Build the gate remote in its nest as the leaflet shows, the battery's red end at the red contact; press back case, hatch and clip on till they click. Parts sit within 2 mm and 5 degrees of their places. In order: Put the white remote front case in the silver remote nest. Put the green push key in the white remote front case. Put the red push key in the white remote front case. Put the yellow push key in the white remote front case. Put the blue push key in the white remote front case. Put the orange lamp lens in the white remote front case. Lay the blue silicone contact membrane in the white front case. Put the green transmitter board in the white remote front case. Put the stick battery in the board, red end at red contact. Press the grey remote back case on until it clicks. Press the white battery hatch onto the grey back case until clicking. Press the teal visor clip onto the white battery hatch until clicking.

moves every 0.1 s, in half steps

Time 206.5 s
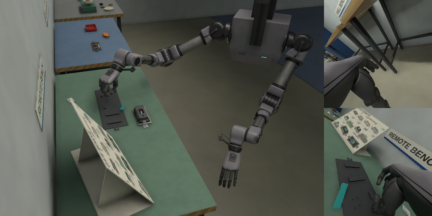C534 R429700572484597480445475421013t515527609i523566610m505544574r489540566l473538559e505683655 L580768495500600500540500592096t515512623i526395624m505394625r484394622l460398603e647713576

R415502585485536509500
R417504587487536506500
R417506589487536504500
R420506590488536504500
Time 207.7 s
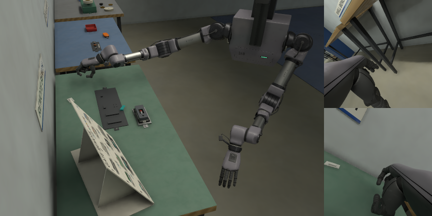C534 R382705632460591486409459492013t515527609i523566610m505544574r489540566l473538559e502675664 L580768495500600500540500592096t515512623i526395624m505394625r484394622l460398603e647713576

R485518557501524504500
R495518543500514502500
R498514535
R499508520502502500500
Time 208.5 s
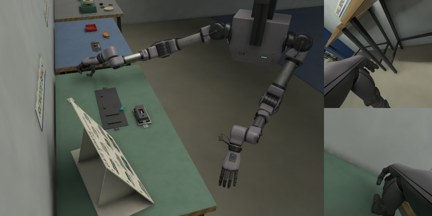C534 R380709643457590492410457502013t515527609i523566610m505544574r489540566l473538559e503675666 L580768495500600500540500592096t515512623i526395624m505394625r484394622l460398603e647713576

B497498508
B491494523
B485489541
B480486554
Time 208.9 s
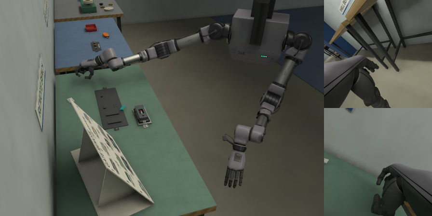C534 R380709631458590489410457496013t515527609i523566610m505544574r489540566l473538559e500675661 L589768495500600500533500594096t515512623i526395624m505394625r484394622l460398603e650713581

B477484562
B476483564
B479484557
R500500500 B483487546
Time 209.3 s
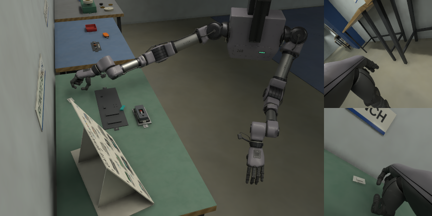C534 R383709596461590482412457480013t515527609i523566610m505544574r489540566l473538559e496675648 L613768501500600500516500599096t515512623i526395624m505394625r484394622l460398603e658713596

B489492531
R500500498
hold
hold
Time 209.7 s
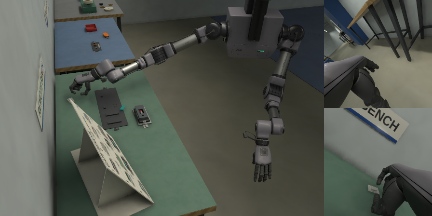C534 R385709586462590480413457475013t515527609i523566610m505544574r489540566l473538559e495675643 L620768503500600500510500599096t515512623i526395624m505394625r484394622l460398603e659713601

hold
hold
hold
hold
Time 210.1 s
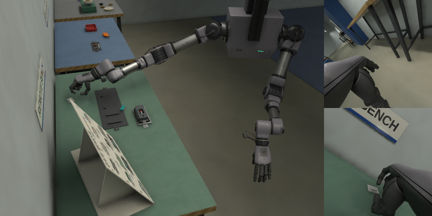C534 R385709586462590480413457475013t515527609i523566610m505544574r489540566l473538559e495675643 L620768503500600500511500599096t515512623i526395624m505394625r484394622l460398603e659713601

hold
hold
hold
Rt504502501i500504503m500500502
Rt520511504i502526509m500500519r500499509l500499502
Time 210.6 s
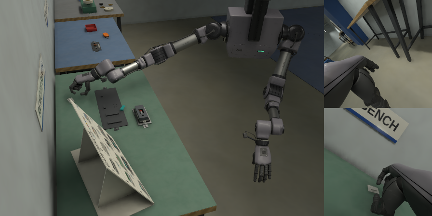C534 R385709586462590480413457475013t518528609i523569612m505543576r489540566l473538559e495675643 L620768503500600500511500599096t515512623i526395624m505394625r484394622l460398603e659713601

Rt541529499i505557502m500533547r500510536l500500517
Rt546546485i506565488m500586541r496552553l495527542
Rt531548476i505548478m500604507r491603522l486571534
Rt511534479i503525480m500579476r491593494l482584504
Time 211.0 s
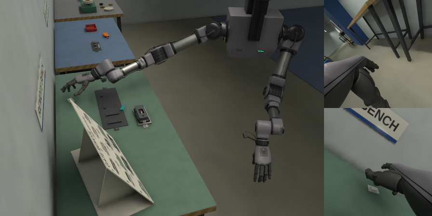C534 R385709586462590480413457475046t570576595i530638602m505636617r483616619l464584606e495675643 L620768503500600500511500599096t515512623i526395624m505394625r484394622l460398603e659713601

Rt501515490i501511488m500532478r495553475l487560480
Rt498507495m500512487r498517483
Rt500503497l499506492
Ri500499502m500499501r500499500l499503496
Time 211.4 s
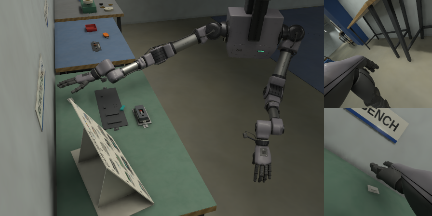C534 R385709586462590480413457475050t569587587i531646593m505657598r480648594l456623585e495675643 L620768503500600500511500599096t515512623i526395624m505394625r484394622l460398603e659713601

R500504500t500501499i499495506m500493509r501494507l500499500
R500510500i499492509m500489512r501491510l501496504
R502516502500500498500i499490510m500487512r501490510l502493507
R502518502i499489510m500489509r501488510l502492508
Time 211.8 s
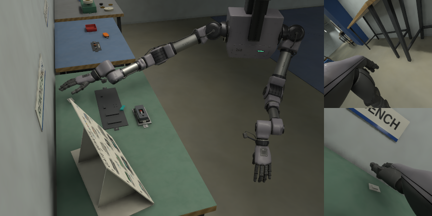C534 R385711586462590480413458475037t569587586i529637604m505643612r481636606l457618589e495676643 L620768503500600500511500599096t515512623i526395624m505394625r484394622l460398603e659713601

R502520502501500496500i498487510m500487509r502484511l502491508
R500520502i499494505r501494504l503488509
R500518500i499492505m500489506r501491505l502493505
R500516502500500498500i500499500m500499501r500499501l500499501
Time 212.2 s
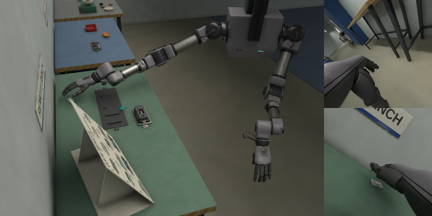C534 R385715586464591480412460475025t569587586i528625613m505630621r482624615l459606599e496677640 L620768503500600500511500599096t515512623i526395624m505394625r484394622l460398603e659713601

R502516502t499501500i500498501m500496503r500496503l501498502
R502516502502500498500t497503499i499494503m500492504r501494503l501495503
R500514500t495504499i499492505m500489505r501491504l501494504
R500510500t495503499i499492504l501496502
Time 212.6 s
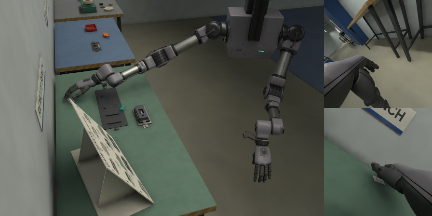C534 R386719587465592480411461475015t565590586i527619616m505622625r483616619l460602602e497677638 L620768503500600500511500599096t515512623i526395624m505394625r484394622l460398603e659713601

R500506500t503498501i500500501m500504498r500502499l500499500
R500506502500500498500i500502499
R500504502t504497501l500501499
Rm500502499
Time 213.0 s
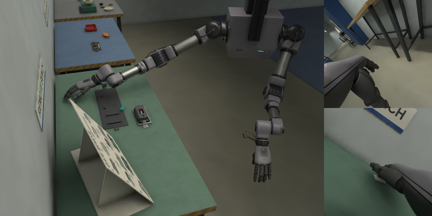C534 R386720587466592480411462475020t569588587i528620616m505627623r483619617l460602601e497677637 L620768503500600500511500599096t515512623i526395624m505394625r484394622l460398603e659713601

Rr500501500
hold
hold
R498504500502500502500
R498512500
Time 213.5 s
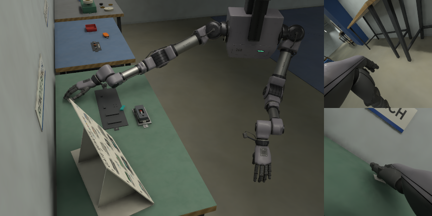C534 R385720587466592481411461474021t569588587i528620616m505627622r483620617l460602601e497677637 L620768503500600500511500599096t515512623i526395624m505394625r484394622l460398603e659713601

R500516500
R502514500502500500500
R504506499
R511500494500500498500
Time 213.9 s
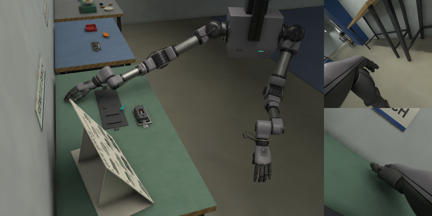C534 R386722587466592482411462474021t569588587i528620616m505628622r483620617l460602601e498678635 L620768503500600500511500599096t515512623i526395624m505394625r484394622l460398603e659713601

R521496490499500494500
R528494487501500492500
R532494483501498492500
R537494480498498490500
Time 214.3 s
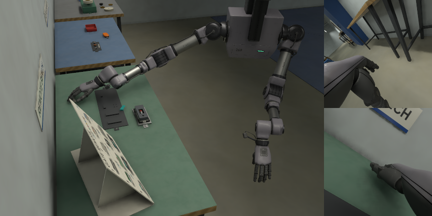C534 R392721584471594482409467474021t569588587i528620616m505628622r483620617l460602601e497680643 L620768503500600500511500599096t515512623i526395624m505394625r484394622l460398603e659713601

R539492479498500488500
R543492479500498488500
R543492477500498488500
R545492476500498488500
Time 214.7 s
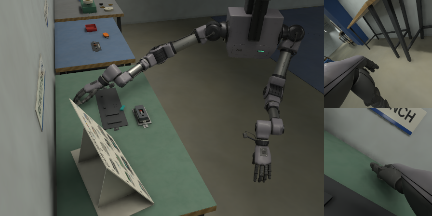C534 R402720579479596481407474473021t569588587i528620616m505628622r483620617l460602601e496678650 L620768503500600500511500599096t515512623i526395624m505394625r484394622l460398603e659713601

R545492478500498488500
R543492479500498488500
R541492479500498488500
R539492479498498488500
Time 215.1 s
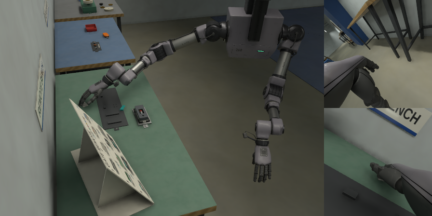C534 R411718574487597481406482472021t569588587i528620616m505628622r483620617l460602601e494675654 L620768503500600500511500599096t515512623i526395624m505394625r484394622l460398603e659713601

R536494482498498488500
R532494485500498490500
R528496487501498492500
R522496488499498494500
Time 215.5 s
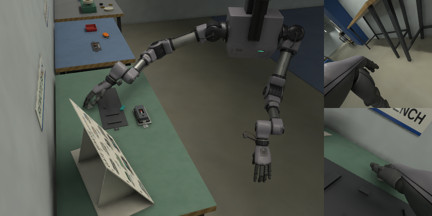C534 R418717571494598480405488471021t569588587i528620616m505628622r482621617l460602601e493673655 L620768503500600500511500599096t515512623i526395624m505394625r484394622l460398603e659713601

R513486494499500496500
R502472498
R486460498504504499500
R470452493511510502500
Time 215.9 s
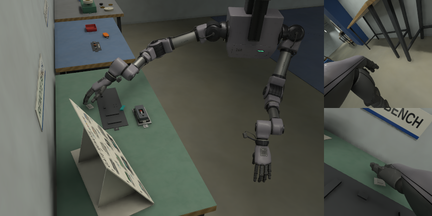C534 R417710571494598482404489473021t569588587i528620616m505627622r483620617l460602601e492670654 L620768503500600500511500599096t515512623i526395624m505394625r484394622l460398603e659713601

R459454486513514504500
R454464481513514504500
R455476483513514504500
R464486488515514504500
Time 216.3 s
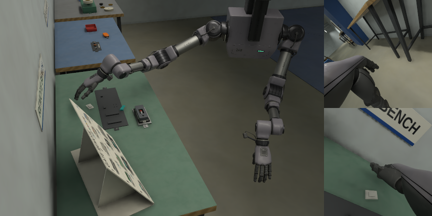C534 R407703567491599491402490482021t569588587i528620616m505627622r483620617l460602601e498675629 L620768503500600500511500599096t515512623i526395624m505394625r484394622l460398603e659713601

R478494489513510504500
hold
hold
hold
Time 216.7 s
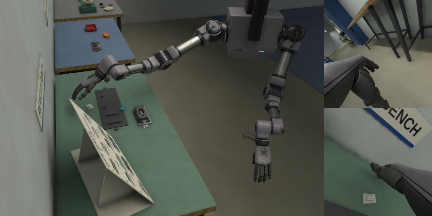C534 R406703567489599496402489485021t569588587i528620616m505627622r483620617l460602601e501671619 L620768503500600500511500599096t515512623i526395624m505394625r484394622l460398603e659713601

hold
R500500498t501498501i500499501
Rt506481512i500496503m500482505r501494502l500499501
Rt496448531i499491506m500442498r503464505l504483505
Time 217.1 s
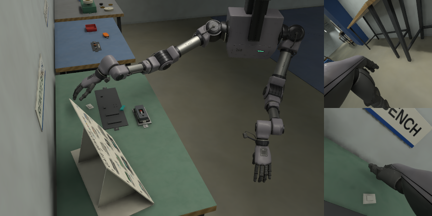C534 R406703566489599496402489485024t572578594i527618617m505616626r483616619l460601602e501671619 L620768503500600500511500599096t515512623i526395624m505394625r484394622l460398603e659713601

Rt466420536i498488507m500422470r506427481l509455498
Rt444423524i499489506m500442452r505431454l512441473
Rt456452508m500474456r502461447l509455458
Rt479474497m500494481r500491467l503481465
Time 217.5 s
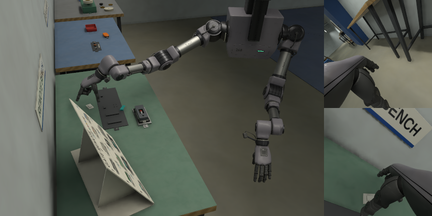C534 R406703566489599496402489485064t523495625i526606624m505544579r489540573l473538572e501672619 L620768503500600500511500599096t515512623i526395624m505394625r484394622l460398603e659713601

Rt490489497m500498493
Rm500500497r500500496l500499494
R498498500502496500500t494506501i499497501l500500496
R494496503502486500500t498511501i500494501
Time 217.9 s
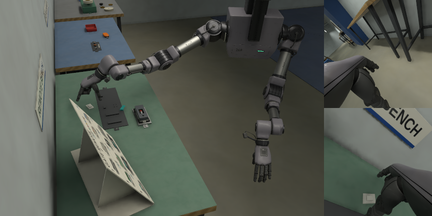C534 R405703566489599497402489482067t515492624i526603625m505543575r489540566l473537561e501671618 L620768503500600500511500599096t515512623i526395624m505394625r484394622l460398603e659713601

R491500508500476498500t499511501i499491501
R489514510501470496500t500510499i499490500
R491524508501468496500t500509495i499490499
R495530505502472498500t500510490i499490494
